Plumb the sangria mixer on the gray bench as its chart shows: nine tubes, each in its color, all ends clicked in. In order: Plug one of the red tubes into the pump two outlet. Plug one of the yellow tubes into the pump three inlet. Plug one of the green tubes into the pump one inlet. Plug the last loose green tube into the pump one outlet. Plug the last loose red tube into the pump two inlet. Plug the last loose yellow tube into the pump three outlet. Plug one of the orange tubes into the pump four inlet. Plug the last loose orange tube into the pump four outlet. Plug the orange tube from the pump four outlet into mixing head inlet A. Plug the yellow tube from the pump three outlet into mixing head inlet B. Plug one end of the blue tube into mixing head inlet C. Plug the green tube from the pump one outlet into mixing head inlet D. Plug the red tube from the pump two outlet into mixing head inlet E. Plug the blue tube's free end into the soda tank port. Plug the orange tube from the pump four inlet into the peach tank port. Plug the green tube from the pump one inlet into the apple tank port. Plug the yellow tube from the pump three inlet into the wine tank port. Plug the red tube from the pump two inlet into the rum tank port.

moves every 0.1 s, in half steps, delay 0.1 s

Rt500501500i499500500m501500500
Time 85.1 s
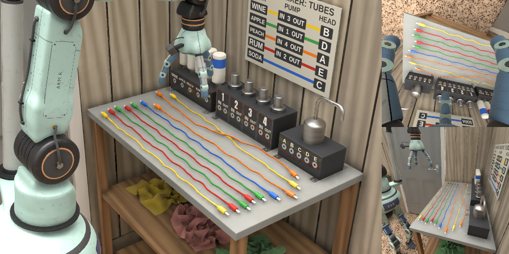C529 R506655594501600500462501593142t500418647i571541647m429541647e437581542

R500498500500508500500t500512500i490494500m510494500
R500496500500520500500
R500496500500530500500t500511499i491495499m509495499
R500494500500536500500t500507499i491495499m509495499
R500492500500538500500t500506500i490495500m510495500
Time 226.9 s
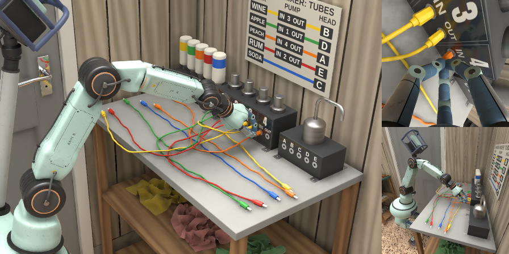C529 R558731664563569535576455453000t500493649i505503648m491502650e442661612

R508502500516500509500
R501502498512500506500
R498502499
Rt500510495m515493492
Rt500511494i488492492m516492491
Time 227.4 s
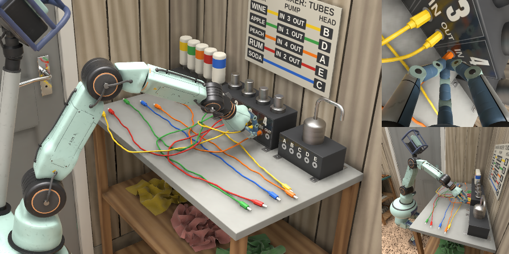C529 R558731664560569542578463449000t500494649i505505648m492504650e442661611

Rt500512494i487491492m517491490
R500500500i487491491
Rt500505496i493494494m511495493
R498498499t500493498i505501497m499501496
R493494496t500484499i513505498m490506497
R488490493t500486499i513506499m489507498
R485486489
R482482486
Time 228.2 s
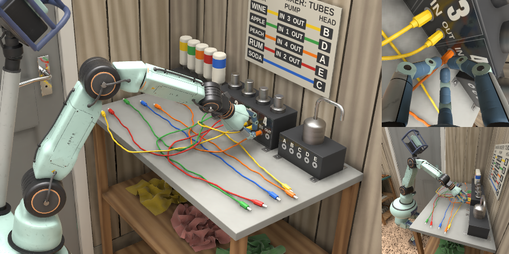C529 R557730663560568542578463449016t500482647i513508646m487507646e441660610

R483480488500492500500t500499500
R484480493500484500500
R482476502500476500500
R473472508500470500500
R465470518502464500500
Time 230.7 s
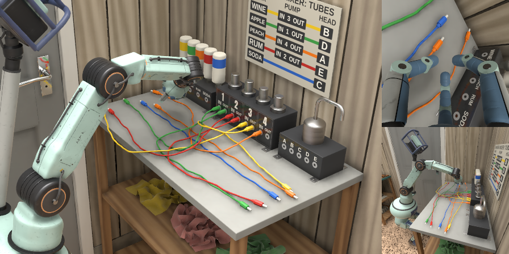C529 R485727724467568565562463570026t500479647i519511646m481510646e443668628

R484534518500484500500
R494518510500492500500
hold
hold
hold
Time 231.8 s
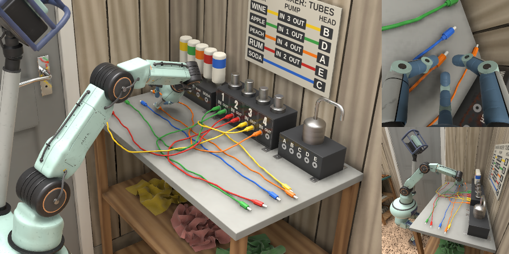C529 R478737733457569559549464579026t500479647i519511646m481510646e446674635

R497520505
R498518500
R500516500
R500510500
hold
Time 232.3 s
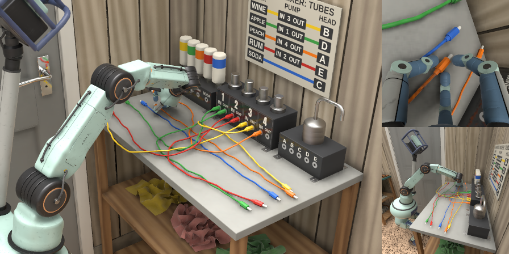C529 R477742734457569559550464579026t500480646i519511646m481510646e446675636

Rt500498501
hold
Rt500503501i495497500m504498500
R502506501i492495500
R502508501t500504500i496498500m504498500
R500508502t500504500i496498500m504497500
R500508502t500501501i497499500m504497500
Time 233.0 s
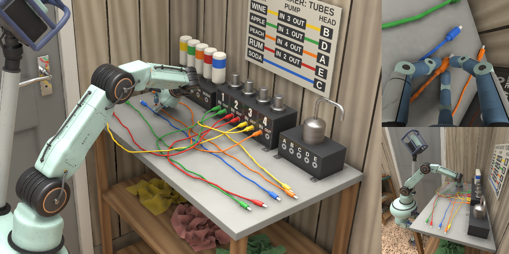C529 R477742734457569559550464579016t500485646i513507647m485509646e447675636

R500508502t500500499i496498498m502497498
R500510502t500503498i493496496m506494496
Rt500506497i491494494m509492493
Rt500505498
R502508501500502500500i494496496m508492495
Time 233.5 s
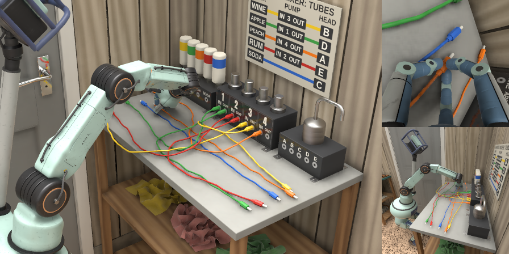C529 R476743734457568559550464579009t500487645i508505644m488509646e447675636

R502506501i494497497
R502496501500500500500
R500486502
R500472502t500504498i497499499m506492496
R500464500t500503499i501501501m504493497
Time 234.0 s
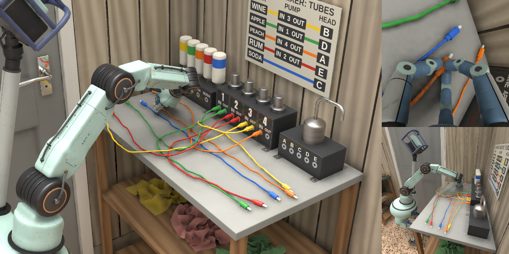C529 R477742734457568559550464579007t500487645i506504643m488509646e447675636

R500468500
R500476500
R500486500t500503498i503502501m503495498
Rt500503499i503502502m501496499
Ri501500500
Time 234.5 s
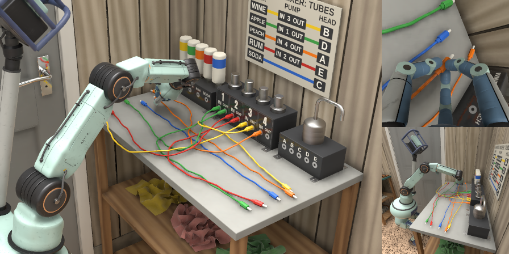C529 R477735734457568559550464579009t500485646i507504644m487508646e446674635

hold
Rt500503499m503497498
R500498498500502500500
R504482491500508500500
R512464481500516500500
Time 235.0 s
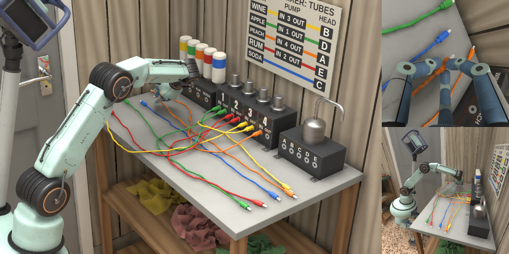C529 R477734734457568559550464578010t500485646i508505644m486508646e445673635

R520448471500524500500
R524440464500528500500
R530436454498532499500
R534436445498536499500i499500500m503496498
R537442440500538500500t500504498i498499499m504495498
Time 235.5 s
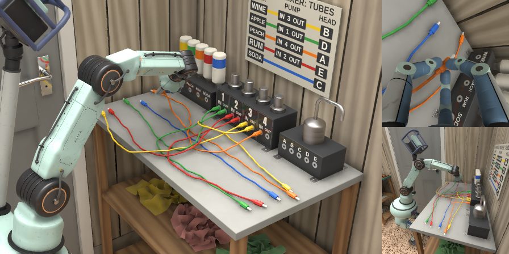C529 R483720726472568567567464565010t500485646i508505644m486508646e438663624

R543448437500538500500t500505497i497498498m505495497
R546458432498536500500t500506497i496498498m506494496
R549466429498536500500i496498498m507494496
R556474423498538500500t500507497i496498498m508493495
R560484421498538499500i497498499
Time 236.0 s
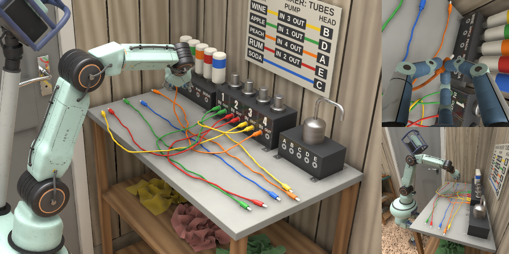C529 R495707708497568573585464538008t500486645i506503643m487508646e428654611

R562494420498536499500i498498499
R563502418500534500500
R565510419500532500500
R568516421498532499500
R568522423498532499500
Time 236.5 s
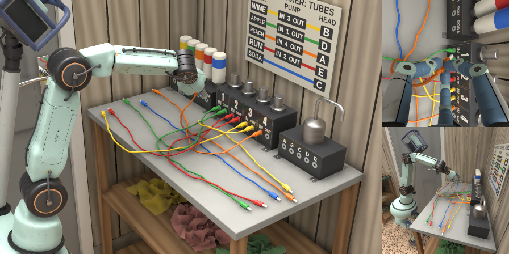C529 R513706685520568570593464508007t500486646i505503643m487508646e422651605

R569526426498532500500
R570532430498530500500
R571536434498530500500
R576542437498530500500
R577546443500530498500t500506497i500499500m507494496
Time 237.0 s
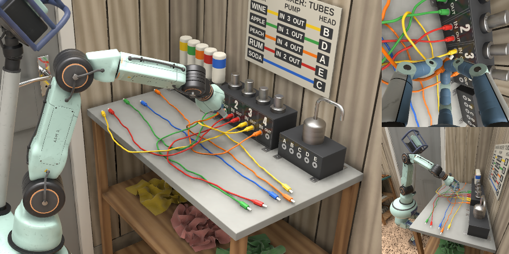C529 R532713665539569561592464481007t500486646i505503643m487508646e425652605

R579552453500530498500t500507496i499498499m508493495
R578554465498528500500
R572552483498526500500
R562546500500522498500m508494496
R543534509500516498500
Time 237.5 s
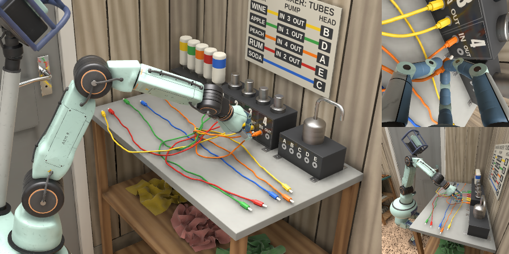C529 R552726653552570549585465461007t500486645i505502643m487507645e438658607

R527522512500510498500
R514510507t499506497i501500500m506494496
Rt499505498i503501501m505495497
hold
Rt500503499i501502501m504497498
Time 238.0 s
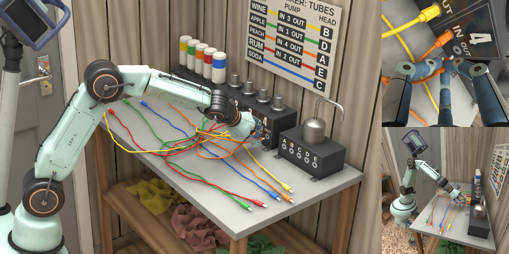C529 R561732655558569544580464452008t500486645i506502643m486507646e444661609

Ri501502501m503497499
R500500502t500503499
hold
hold
hold
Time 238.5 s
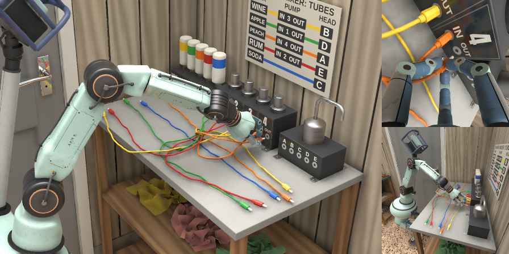C529 R561732655558569544580464452010t500486646i508504644m485507646e444661609

hold
hold
Rm505498498
hold
R502502501502496500500
R505502505503490497500
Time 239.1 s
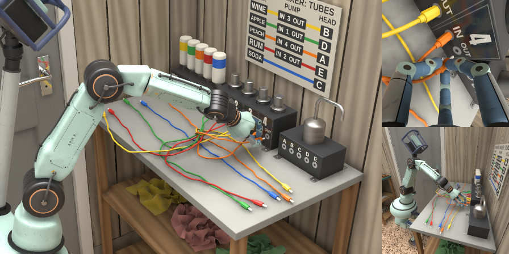C529 R561732655558569544580464452010t500486646i508504644m486508646e444661609

R510500508503490495500
R512500507
R512500506507498503500
R512500506517498510500
R513500501522500515500i499500500
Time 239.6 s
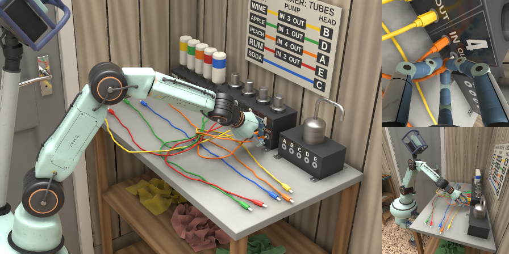C529 R563732657555567550583466455010t500486646i508505644m486508646e447663609

R513500501524500515500i498499499m506497497
R509498502512500506500t499504498i497498499m507497497
R503500505488500493500t499506497i497498498m508496496
R500500508473500482500t499507497i497498498m508496496
R500502508468500479500t500504498i498499499
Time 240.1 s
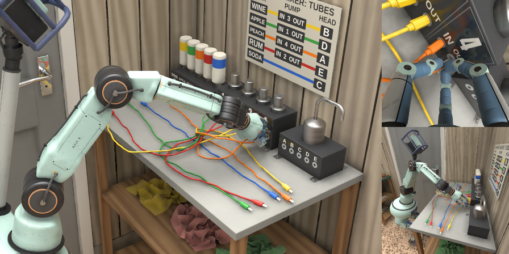C529 R565732657551565555584474452005t500487645i506503643m489507645e451665608

R499502506468500479500t500502499i497498499m504497498
R497502507468500477500t500498503i505503504m498501503
R499500504t500497502i503502502m498501502
R502498501508500506500t500502500i498499499m503499499
R505498497522500517500t500499500i500500501m499501500
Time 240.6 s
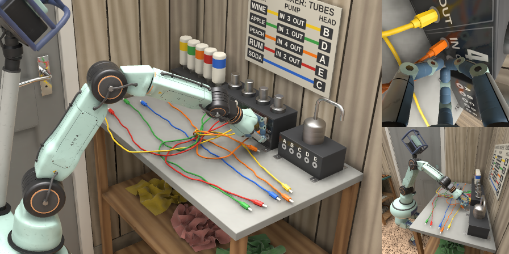C529 R565732659563567539577448463004t500489646i508504645m491505645e446663611

R505498497522500513500t500503499i497498499m503498499
R502500500512500507500t500498501i503502502m497502502
Rt500502500i498499499m502499500
Rt500498502i503502502m498501502
Rt500499501
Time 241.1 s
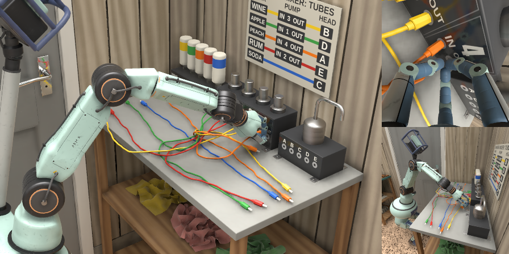C529 R566732659557567547581462457003t500490646i507504645m491505645e449664610

Rt500496501i505503501m496502501
Rt500490500i510506500m491505500
R498498499m492505500
R493496496
R490492492i503502501
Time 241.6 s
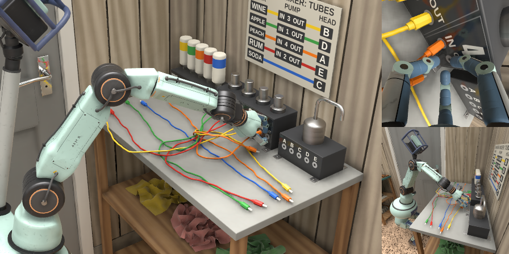C529 R565732659557567547581462457022t500480647i516509646m483509646e449664610

R488486491
R483484488
R478474485
R473462482500502500500
R463456474500506502500
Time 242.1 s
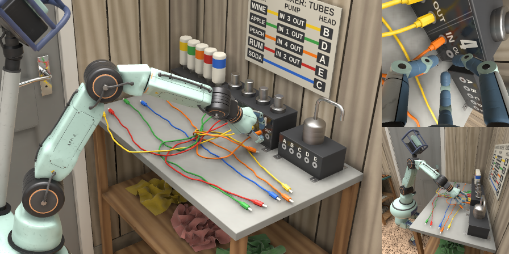C529 R560727655557567547581461456026t500479647i518511647m482511647e444661608

R454450468499508502500
R466470479499510502500
R495504497499512502500
R514530509
R515536511498504500500
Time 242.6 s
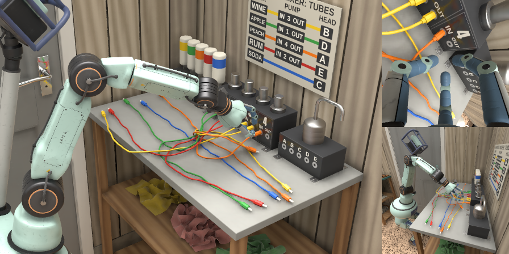C529 R554721651560568542578462450026t500479647i518511647m482511647e434655606

R510524506
R503510503
hold
R500500500
hold
R492490494499500502500
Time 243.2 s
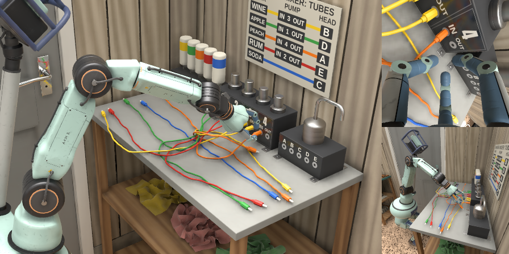C529 R556725652561568541577462449026t500479647i518511647m482511647e437657607

R483478488497500507500
R471464480494500510500
R463456474493500514500
R458452469491500514500
R458456469490500517500
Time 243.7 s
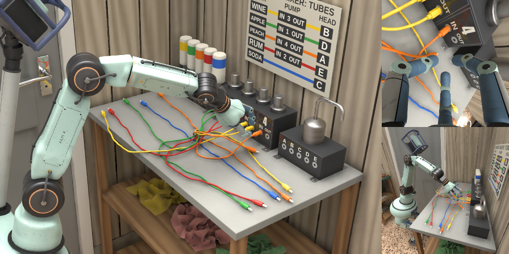C529 R550718648556574538580466450026t500479647i518511647m482511647e431654605

R463466474491500514500
R473476480493500512500
R483486488
hold
hold
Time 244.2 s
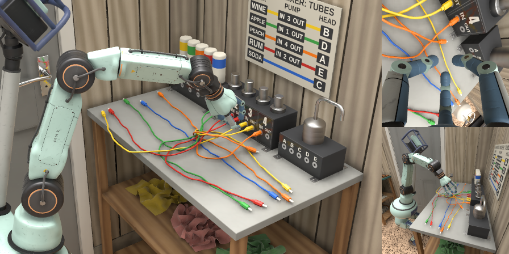C529 R541710641547582533583471452026t500479647i518511647m482511647e426652604

hold
R508512506503504497500
R515524513504508493500
R521536518507512488500
R523546521509516486500
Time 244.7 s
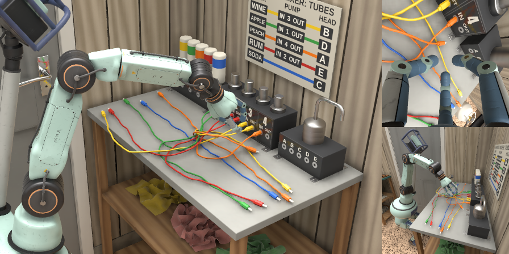C529 R543714643551579533580469449026t500479647i518511647m482511647e426652604

R526556523509516484500
R526562523509516484500
R523562519507512488500
R522558515504508491500
R519546510
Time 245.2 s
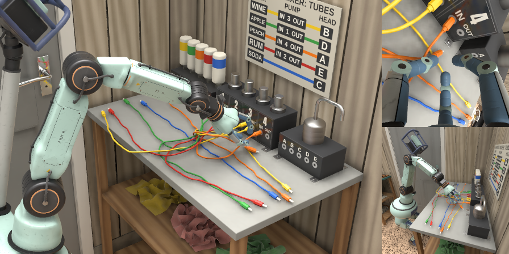C529 R550729649565570531569464437026t500479647i518511647m482511647e430654606

R512534507
R505516505
R502506501
hold
hold
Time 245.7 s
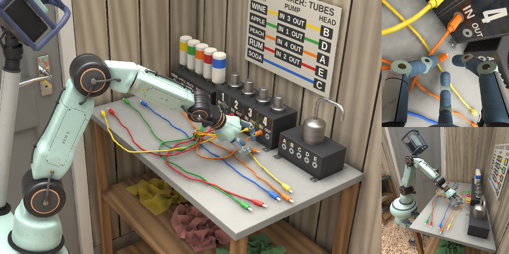C529 R553735650566568531567463436026t500479647i518511647m482511647e435656608

hold
R500500502500504502500
R500498502499510502500
R501498504499514504500
R501498506499518506500
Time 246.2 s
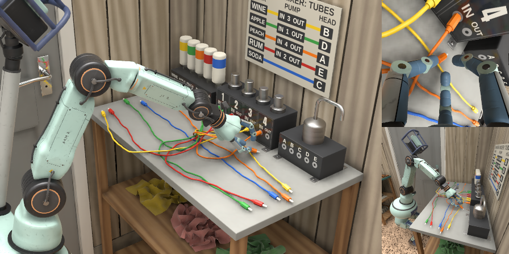C529 R553735651567569527565464433026t500479647i518511647m482511647e435657608

R504498507497524507500
R506496509496528509500
R509498510496532509500
R510502508498532509500
R510504506499524506500
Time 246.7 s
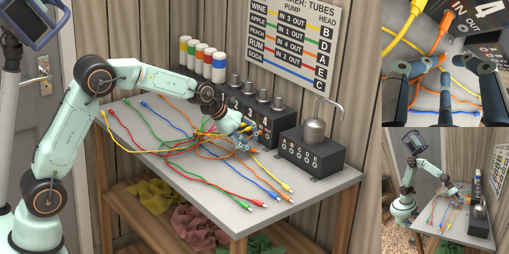C529 R554734652566575509549467420026t500479646i518511647m482511647e438659612

R509508504499514504500
R507512503
R504518501500502500500
R502518500
R500518500
